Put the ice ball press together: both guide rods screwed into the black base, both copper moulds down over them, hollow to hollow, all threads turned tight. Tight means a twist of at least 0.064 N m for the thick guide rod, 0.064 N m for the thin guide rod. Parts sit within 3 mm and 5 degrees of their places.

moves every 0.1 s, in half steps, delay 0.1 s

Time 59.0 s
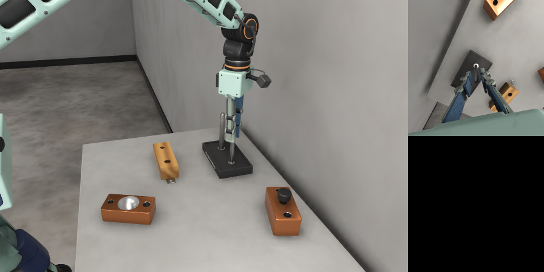C528 R521602444501600500474500404024e461493393

R500500502500394500500
R500502500500408500500
R500500500500436500500
R500500500500470502500
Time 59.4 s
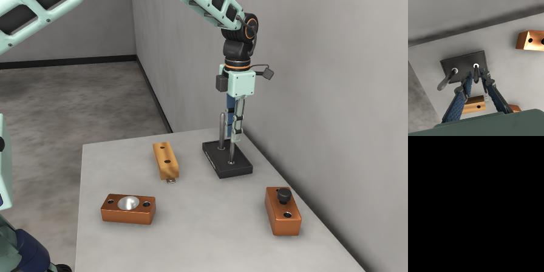C528 R521602444501600500545500411024e463495388

hold
R500500500500500500500
R500500500500500500476
hold
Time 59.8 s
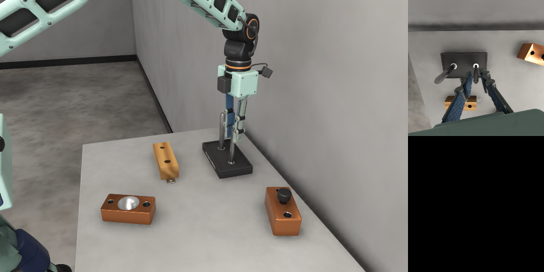C528 R521602444500600500552500414024e464496388

hold
hold
hold
hold
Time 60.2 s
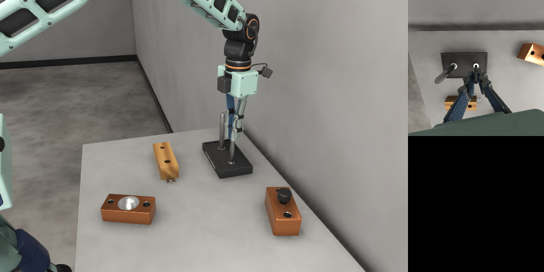C528 R521602444500600500552500414011e464496388

R500500500500518498500
R500500500500552498500
R500500500500582500500
R500500500500600500500
